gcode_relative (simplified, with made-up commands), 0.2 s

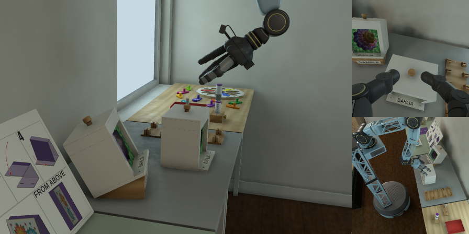R 495 -285 298, 75 -14 -65, -16 -99 2, 39, tips 0 -32 176, 30 125 157, 0 30 178, -30 122 159. Camera 766 1013 533, -13 -95 -27, -99 13 4

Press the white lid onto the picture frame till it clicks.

M2
